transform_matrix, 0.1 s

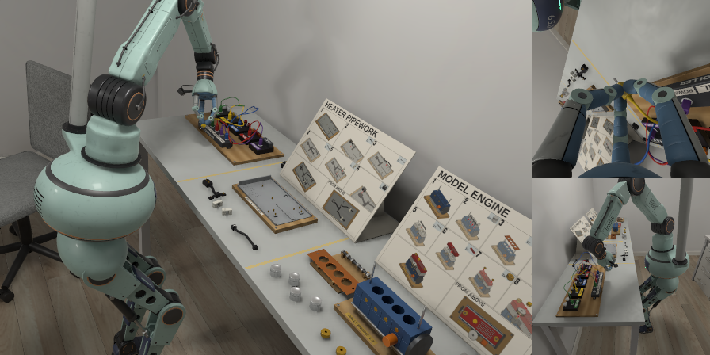R 325 205 109, -25 -55 -80, 90 17 -39, 3, tips 0 -5 144, 11 5 147, -11 4 147. Base. Camera -364 -1293 807, 48 73 -48, 86 -50 9
matrix: -0.353 0.903 -0.246 0.325 0.820 0.171 -0.547 0.205 -0.451 -0.395 -0.800 0.109; gripper: 0.003; thumb: 0.000 -0.005 0.144; index: 0.011 0.005 0.147; middle: -0.011 0.004 0.147
base: 0.000 0.000 0.000

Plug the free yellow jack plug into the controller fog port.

matrix: -0.189 0.970 -0.150 0.330 0.802 0.064 -0.593 0.238 -0.566 -0.233 -0.791 0.119; gripper: 0.004; thumb: 0.000 0.004 0.139; index: -0.013 -0.002 0.133; middle: 0.013 -0.002 0.132
